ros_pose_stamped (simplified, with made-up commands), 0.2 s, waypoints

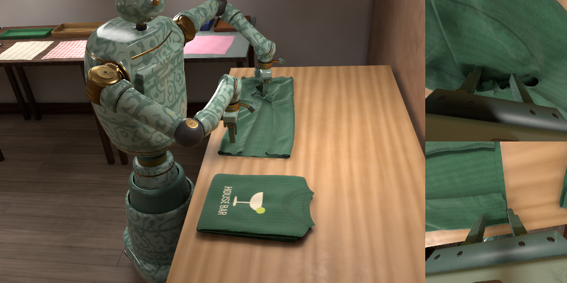R 360 59 75, 0 0 -100, 30 -95 0, 46. L 307 513 27, -6 -2 -100, 53 -85 -1, 60. Base. Camera 990 -1181 993, -42 72 -56, 89 44 -10
right_pose: {position: {x: 0.3603, y: 0.0592, z: 0.0748}, orientation: {x: -0.988, y: -0.151, z: 0.001, w: 0.002}}
right_gripper: {position: 0.0456}
left_pose: {position: {x: 0.3072, y: 0.5133, z: 0.0268}, orientation: {x: 0.961, y: 0.275, z: -0.030, w: 0.001}}
left_gripper: {position: 0.0601}
base: {forward: 0.0000, left: 0.0000, turn_left: 0.000}

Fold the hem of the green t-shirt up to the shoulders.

right_pose: {position: {x: 0.3597, y: 0.0597, z: 0.0747}, orientation: {x: -0.989, y: -0.151, z: 0.002, w: 0.004}}
left_pose: {position: {x: 0.2781, y: 0.4932, z: 0.0268}, orientation: {x: 0.962, y: 0.272, z: -0.027, w: 0.002}}
base: {forward: 0.0005, left: 0.0001, turn_left: 0.000}
